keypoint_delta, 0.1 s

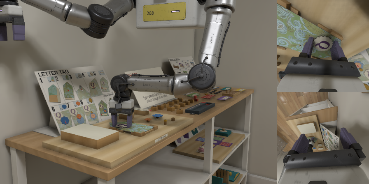R -447 -20 1013, 0 100 0, -82 0 57, 94. L -70 338 1166, 0 100 0, -97 0 25, 53. Base. Camera 384, 0 17 99, 100 0 0

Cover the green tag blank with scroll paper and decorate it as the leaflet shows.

R500500500 L500500500485500505514500497 B500500500
